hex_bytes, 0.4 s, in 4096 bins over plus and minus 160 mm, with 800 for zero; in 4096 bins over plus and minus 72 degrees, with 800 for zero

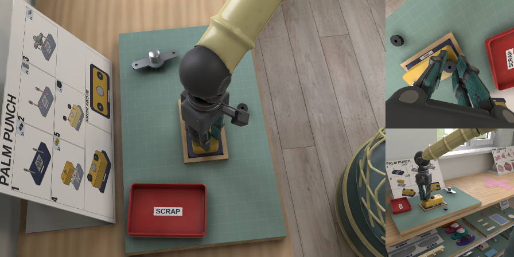R 4 859 421, 0 100 0, -67 0 -75, 21. Camera 964, -2 89 45, 100 3 0

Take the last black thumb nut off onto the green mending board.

7F87FA7FF8038002A3DBA
